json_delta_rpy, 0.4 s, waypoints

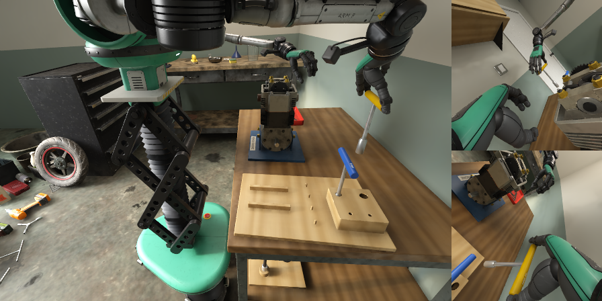R 628 -206 1061, 42 -2 -91, 4 100 0, 96, tips 20 -11 121, 23 117 119, 4 118 125, -15 130 111, -34 116 93. L 550 154 1043, 30 -51 -81, -37 72 -59, 42, tips 15 -18 124, 21 -75 125, 4 -76 125, -9 -41 57, -21 -41 52. Base. Camera 316 -740 1242, -10 85 -51, 100 8 -6

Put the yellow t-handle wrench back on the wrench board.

{"right": {"position": {"x": 3.1, "y": -67.7, "z": -64.8}, "rotation": {"roll": -0.6, "pitch": -0.2, "yaw": 4.9}, "thumb": {"thumb_x": -2.4, "thumb_y": 11.9, "thumb_z": 2.3}, "index": {"index_x": 0.2, "index_y": 0.1, "index_z": -0.1}, "middle": {"middle_x": 0.7, "middle_y": -14.1, "middle_z": 3.9}, "ring": {"ring_x": 0.4, "ring_y": -0.1, "ring_z": -0.6}, "little": {"little_x": -0.1, "little_y": -0.9, "little_z": 0.5}}, "left": {"position": {"x": -0.5, "y": -0.1, "z": 0.4}, "thumb": {"thumb_x": -0.1, "thumb_y": 0.2, "thumb_z": -0.2}, "ring": {"ring_x": -0.1, "ring_y": -0.1, "ring_z": -0.1}, "little": {"little_x": 0.6, "little_y": 0.6, "little_z": 0.5}}, "base": {"forward": -0.1, "left": 0.0, "turn_left": 0.0}}
